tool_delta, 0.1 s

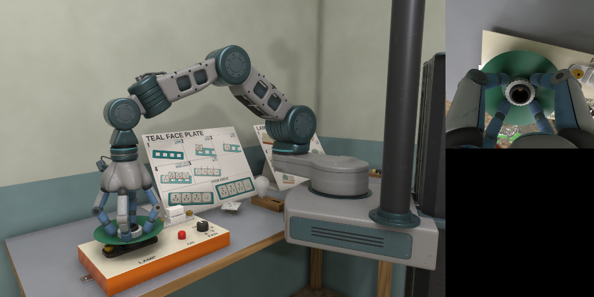R -222 285 678, 0 100 0, 99 0 13, 59, tips 0 -39 158, 39 0 157, 0 39 157, -39 0 158. Base. Camera 374, 0 15 99, 100 2 0

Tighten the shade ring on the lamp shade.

R500500501500500501498t500502500i498500500m500497500r503500500 B500500500
